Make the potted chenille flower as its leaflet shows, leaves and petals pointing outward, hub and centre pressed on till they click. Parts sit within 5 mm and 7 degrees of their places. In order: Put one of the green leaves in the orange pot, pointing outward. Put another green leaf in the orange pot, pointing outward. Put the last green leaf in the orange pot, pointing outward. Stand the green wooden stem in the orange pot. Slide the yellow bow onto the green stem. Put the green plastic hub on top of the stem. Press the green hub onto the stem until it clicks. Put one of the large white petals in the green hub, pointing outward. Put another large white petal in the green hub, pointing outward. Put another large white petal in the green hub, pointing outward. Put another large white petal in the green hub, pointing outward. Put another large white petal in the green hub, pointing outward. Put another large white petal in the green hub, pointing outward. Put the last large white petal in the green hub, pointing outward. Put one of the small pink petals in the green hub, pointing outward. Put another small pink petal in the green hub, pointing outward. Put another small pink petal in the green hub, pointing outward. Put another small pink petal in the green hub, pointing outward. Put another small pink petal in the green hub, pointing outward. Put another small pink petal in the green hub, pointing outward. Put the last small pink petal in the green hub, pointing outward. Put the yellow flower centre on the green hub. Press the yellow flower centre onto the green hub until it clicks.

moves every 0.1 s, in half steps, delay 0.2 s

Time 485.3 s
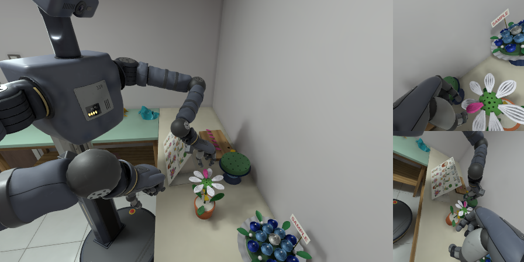C532 R471599323500600501539499592017t515524624i516569625m506543574r490540566l479539560e393554267 L519633395504600503402505482012t516473625i515434626m506457574r491459566l479461560e505569466

L528508598494454501500e480496562
L528514598494450499500e478498561
L528524596496454498500
L526530596498460498500
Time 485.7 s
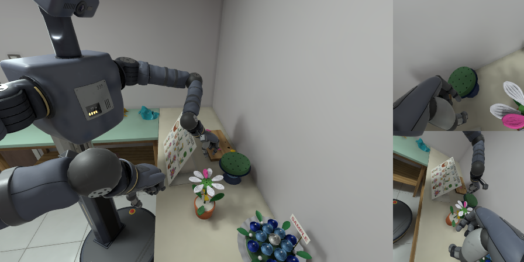C532 R472599324500600501539500592017t515524624i516569625m506543574r490540566l479539560e393554267 L524634413503600501409503459012t516473625i515434626m506457574r491459566l479461560e502568481

L524536598498466498500
L522542600500472498500
L522544596500474498500e472498543
L522546594500474500500e476496537
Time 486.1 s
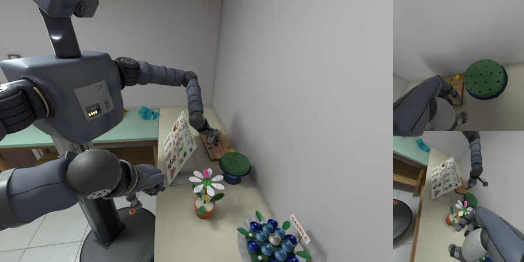C532 R472599324500600501539499592017t515524624i516569625m506543574r490540566l479539560e393554267 L531641437504600499427502431012t516473625i515434626m506457574r491459566l479461560e495569494

L522548594502474500500e477502531
L520548592502470498500e480504524
L519546590502462498500
L519546590502454498500
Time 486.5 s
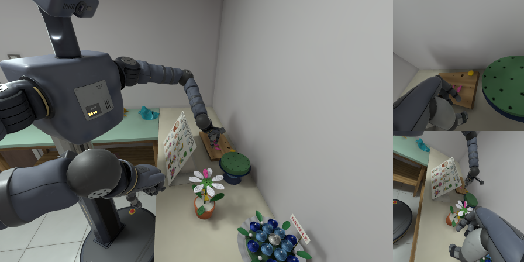C532 R471599324500600501539499592017t515524624i516569625m506543574r490540566l479539560e393554267 L536652458504600500443503418012t516473625i515434626m506457574r491459566l479461560e489569502

L517546583502448498500
L516542575504444498500
L519534570504440498500
L527528568502438498500
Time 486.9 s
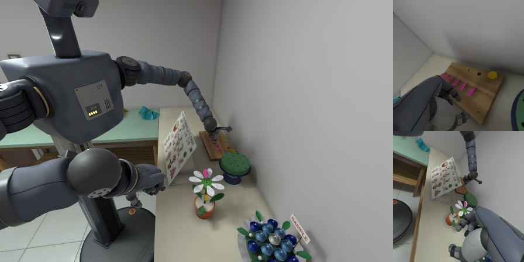C532 R471599324500600500539500592017t515524624i516569625m506543574r490540566l479539560e393554267 L539661475505600503470504405012t516472625i515434626m506457574r491459566l479461560e487572504

L526530558502450500500
L518538538502470500500
L510534521500486498500
L503516508500494498500
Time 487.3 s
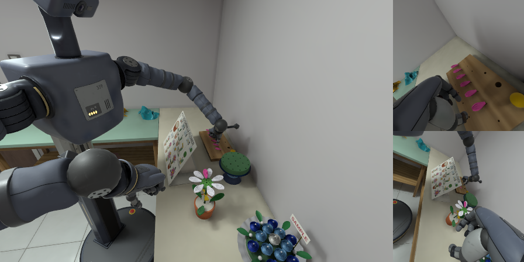C532 R472599324500600501539500592017t515524624i516569625m506543574r490540566l479539560e393554267 L545669491504600507515506401012t516472625i515434626m506457574r491459566l479461560e490578498

hold
L500498498
hold
L502512500t499503500i500497500e507500489
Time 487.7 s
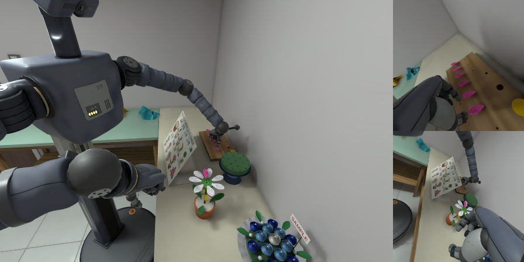C532 R471599324500600501539500592017t515524624i516569625m506543574r490540566l479539560e393554267 L545673493504600507520506402012t516472625i515434626m506457574r491459566l479461560e490581495

L504532502500502502500
L504546502
L500550502502500502500
L500542504
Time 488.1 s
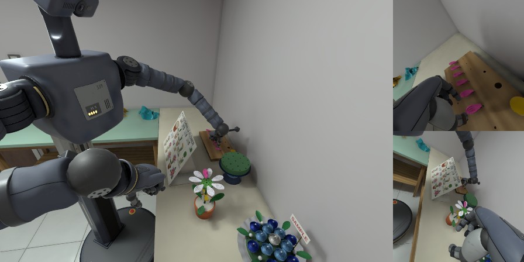C532 R472599324500600500539500592017t515524624i516569625m506543574r490540566l479539560e393554267 L546677493503600507519506402016t515475625i515432626m506456574r491459566l479461560e491582492

L500532504
L500520502
hold
hold
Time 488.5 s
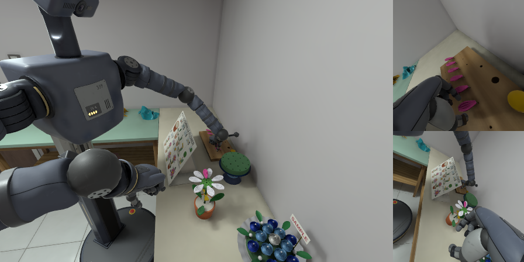C532 R472599324500600501539500592017t515524624i516569625m506543574r490540566l479539560e393554267 L546685493503600508519507402017t515475625i515431626m506456574r491459566l479461560e491588486

hold
L500500500t500493500i500505500
hold
L500500500t500493500i500506500
Lt500494500i500506500
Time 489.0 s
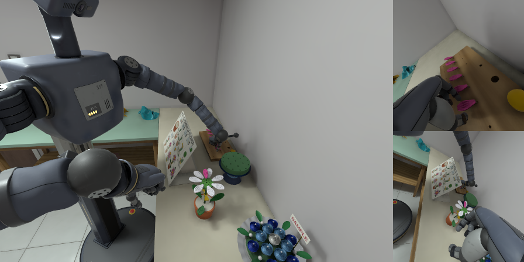C532 R472599324500600501539500592017t515524624i516569625m506543574r490540566l479539560e393554267 L546686493503600508519507402015t515474625i515432626m506456574r491459566l479461560e491589485

Lt500494500i500506500
Lt500498499i500503499
Lt501497498i501504498m500500499r500500499l500500499
Lm500500498r500500498l500500498
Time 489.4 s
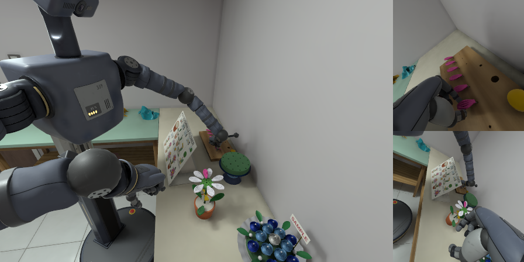C532 R472599324500600501539500592017t515524624i516569625m506543574r490540566l479539560e393554267 L546686493503600508519507402005t515467625i515437626m506456574r491459566l479461560e491589485

Lm500500497r499500497
Li500502500l501500498
hold
hold
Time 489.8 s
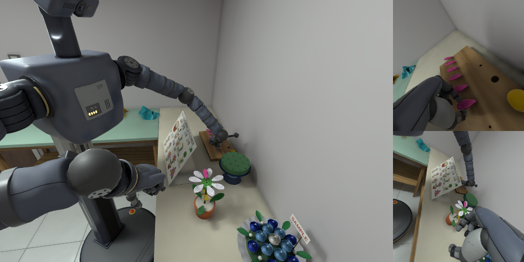C532 R472599324500600501539500592017t515524624i516569625m506543574r490540566l479539560e393554267 L546686493503600508519507402005t515467624i516439625m506456572r490459564l478461558e491589485

hold
L500492500
L500482500
L500478500
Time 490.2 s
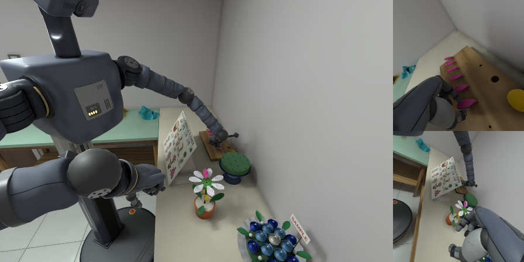C532 R472599324500600501539500592017t515524624i516569625m506543574r490540566l479539560e393554267 L546686493503600508519507402005t515467624i515438626m506456571r490460563l479461557e491589485

L500478500
L501470492500500502500
L500458484500502504500
L501440472501508506500
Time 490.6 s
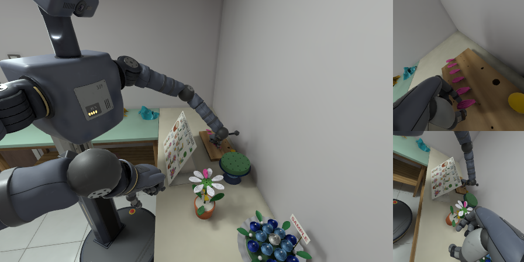C532 R471599324500600501539500592017t515524624i516569625m506543574r490540566l479539560e393554267 L546681493503600508519507402005t515467624i515438626m506456571r490460563l479461557e491587488

L498424460501514506500
L493416448498522504500e505448530
L488418439498530502500e501450530
L485424433496536498500t499498500i500503499m500500499r500500499
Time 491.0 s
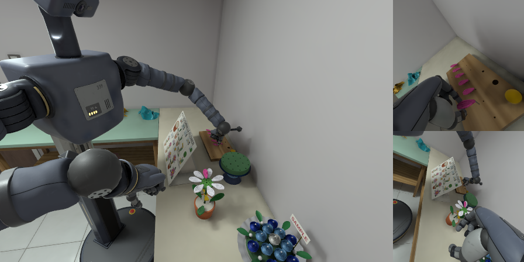C532 R472599324500600501539500592017t515524624i516569625m506543574r490540566l479539560e393554267 L546667486500600508511508401004t515467624i515438626m506456571r490460563l479461557e492580493

L483430429492542497500
L480436426488546497500
L478442424486548497500
L476446420484546500500
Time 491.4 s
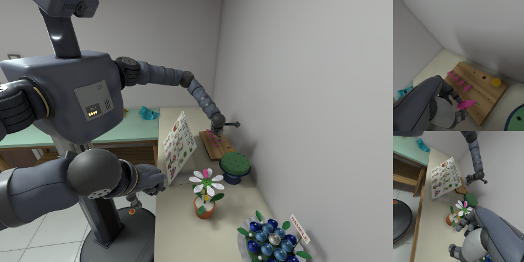C532 R472599324500600501539500592017t515524624i516569625m506543574r490540566l479539560e393554267 L543652473503600504487505401005t515467624i515439625m506456570r490460563l479461557e491571500

L475450416482542502500
L477456412479534508500e506482497
L477460410477524512500e514484484
L478466408478514518500
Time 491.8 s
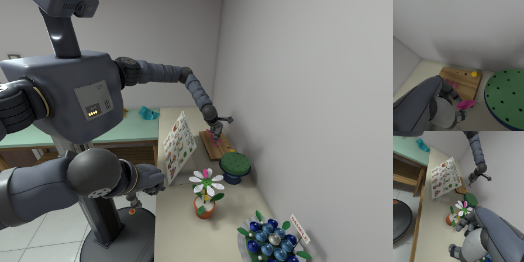C532 R471599324500600501539500592017t515524624i516569625m506543574r490540566l479539560e393554267 L538640455503600492454494411005t514467624i515439625m506456570r490460562l479461557e489566504

L476470406476506523500
L476474404474496523500
L474478404476490523500
L468480405484490520500e532506440
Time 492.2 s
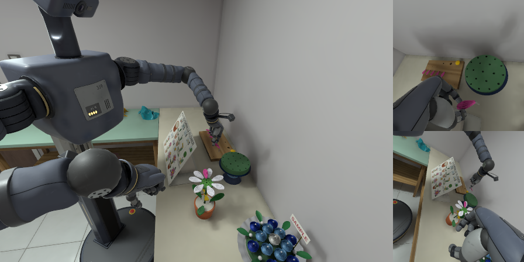C532 R472599324500600501539500592017t515524624i516569625m506543574r490540566l479539560e393554267 L532632431487595473446470421004t514467624i515439625m506456570r490460562l479461557e493564499

L462480405495490513500e533502434
L452478406508494499500e537500412
L444478409523498488500
L439480418536502478500e537484368
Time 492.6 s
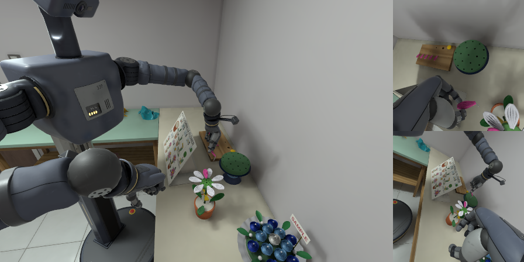C532 R472599324500600500539500592017t515524624i516569625m506543574r490540566l479539560e393554267 L524627410479591464457458420004t514467624i515439625m506456570r490460562l479461557e500566486

L440484426543504471500e529464348
L450496427546504475500t501497499e513456332
L461512432545504483500e496460340
L479530456527502491500e489476393
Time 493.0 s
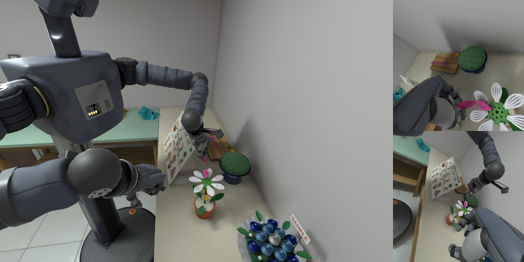C532 R472599324500600500539500592017t515524624i516569625m506543574r490540566l479539560e393554267 L512623394495599490451489414004t514467624i515439625m506456570r490460562l479461557e507562458

Re502496500 L494540484e491494451
L502528502500500502500e497502486
Le500496500
hold
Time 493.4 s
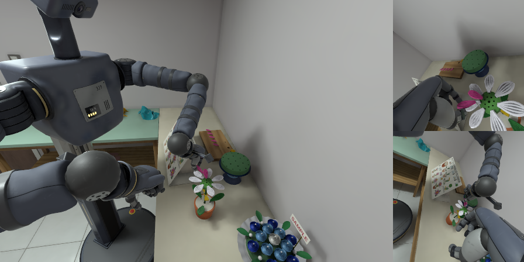C532 R472599323500600501539499592017t515524624i516569625m506543574r490540566l479539560e394554267 L508630386501600508450507414003t515466624i515439625m506456570r490460562l479461557e506557434

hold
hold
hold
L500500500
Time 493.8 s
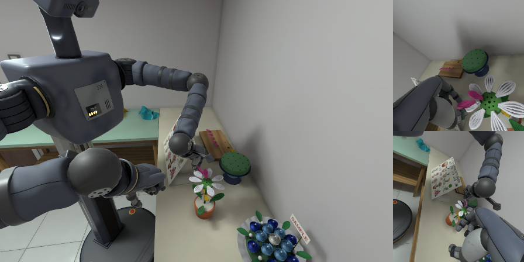C532 R472599324500600500539500592017t515524624i516569625m506543574r490540566l479539560e393553267 L508630387500600507450506414003t515466624i515439625m506456570r490460562l479461557e506556434

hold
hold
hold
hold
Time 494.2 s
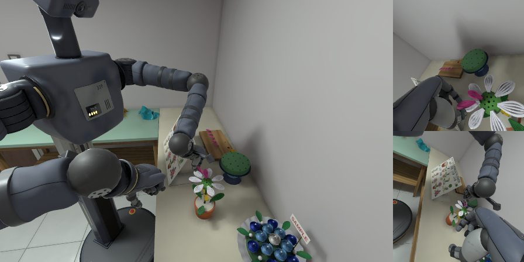C532 R472599324500600500539500592017t515524624i516569625m506543574r490540566l479539560e393553267 L509630387500600507450506414003t515466624i515439625m506456570r490460562l479461557e506556434

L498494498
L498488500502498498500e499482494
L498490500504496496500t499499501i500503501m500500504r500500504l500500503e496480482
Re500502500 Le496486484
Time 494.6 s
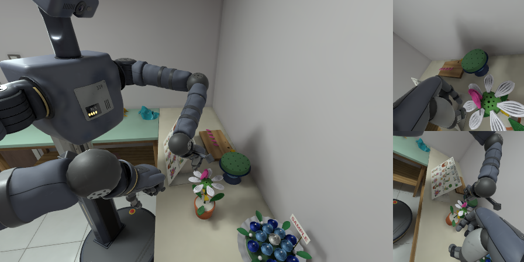C532 R472599324500600501539499592017t515524624i516569625m506543574r490540566l479539560e393553267 L508630386500600507450506414001t515464623i516441625m506456570r490460562l479461557e506556434

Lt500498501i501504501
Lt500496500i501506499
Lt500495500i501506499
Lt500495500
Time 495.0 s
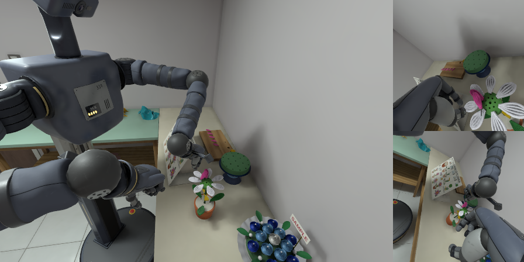C532 R471599324500600501539499592017t515524624i516569625m506543574r490540566l479539560e393554267 L508629386502600509451509413000t515463624i516444626m506456574r490460566l479461560e505553431

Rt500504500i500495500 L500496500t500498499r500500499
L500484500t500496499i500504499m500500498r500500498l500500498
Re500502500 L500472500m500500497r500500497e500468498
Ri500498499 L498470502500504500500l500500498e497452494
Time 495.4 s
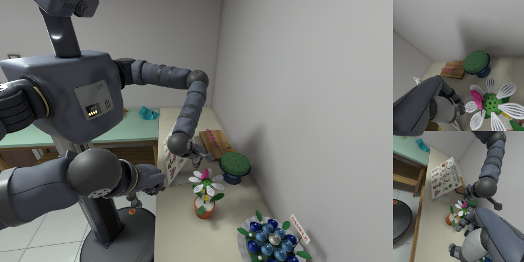C532 R472599324500600501539500592014t515526624i516567625m506543574r490540566l479539560e393554267 L508628386502600509451508413000t515460625i517447626m506456574r490460566l479461560e505553431

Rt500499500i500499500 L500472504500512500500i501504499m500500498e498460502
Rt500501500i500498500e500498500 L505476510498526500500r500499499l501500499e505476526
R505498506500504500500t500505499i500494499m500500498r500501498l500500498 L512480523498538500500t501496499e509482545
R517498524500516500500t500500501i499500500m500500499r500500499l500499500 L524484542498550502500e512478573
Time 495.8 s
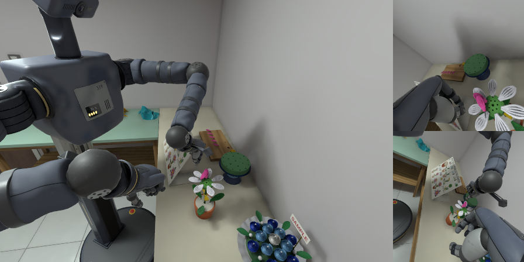C532 R471599324500600501539499592011t515528624i516564625m506543574r490540566l479539560e393554267 L508622387502600508446508416000t515460625i517448626m506456571r490460563l478461557e505545432

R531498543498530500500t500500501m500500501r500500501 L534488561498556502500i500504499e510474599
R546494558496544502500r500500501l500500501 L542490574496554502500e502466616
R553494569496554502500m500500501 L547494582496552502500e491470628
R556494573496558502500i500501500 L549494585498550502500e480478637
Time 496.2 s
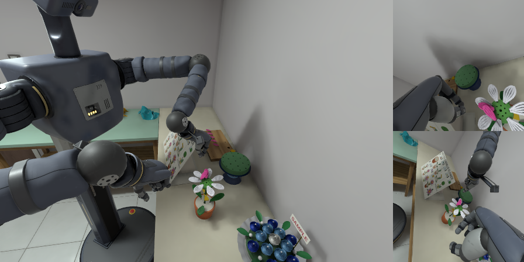C532 R475598328500600500550500587009t515529625i515562625m506543573r490540565l478539559e396553268 L513619394504600506421507438000t515460625i517449626m506456571r490459563l479461557e507540447

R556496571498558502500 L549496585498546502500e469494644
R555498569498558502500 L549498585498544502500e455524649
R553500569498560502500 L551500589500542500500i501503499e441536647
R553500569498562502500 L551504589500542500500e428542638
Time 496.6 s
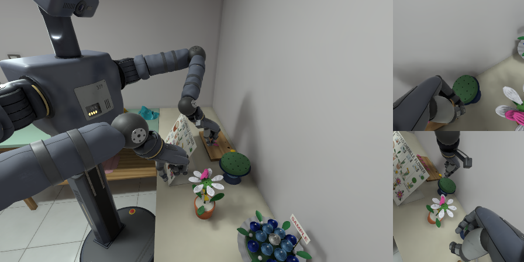C532 R488598345496600498583504555010t515529625i515564625m506544574r490540566l478539560e412548272 L525618415503600502403504476000t515460625i517449626m506456571r490459563l479461557e503536477

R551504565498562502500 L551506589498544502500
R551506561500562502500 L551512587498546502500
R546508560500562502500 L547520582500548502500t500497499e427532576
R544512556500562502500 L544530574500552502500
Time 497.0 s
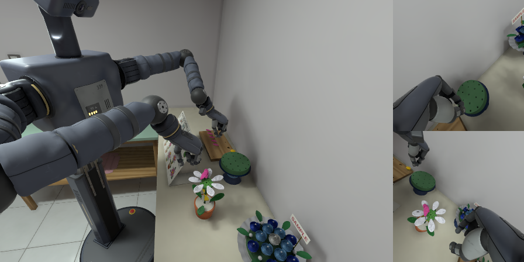C532 R500598359494600499599507513010t515529625i515564625m506544574r490540566l478539560e433545285 L536619434502600501400502508000t515460625i517448626m506456570r490459563l479461557e488544506

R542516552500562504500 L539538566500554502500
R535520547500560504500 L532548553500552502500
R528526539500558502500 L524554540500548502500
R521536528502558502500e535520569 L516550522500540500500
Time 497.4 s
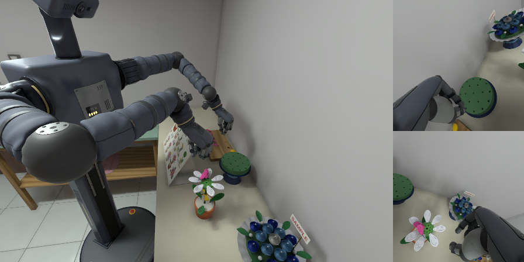C532 R509601372491600503594509467010t515529625i515564625m506544574r490540566l478539560e451546304 L545626449500600500411500545000t515460625i517448626m506456570r490459563l479461557e476549518

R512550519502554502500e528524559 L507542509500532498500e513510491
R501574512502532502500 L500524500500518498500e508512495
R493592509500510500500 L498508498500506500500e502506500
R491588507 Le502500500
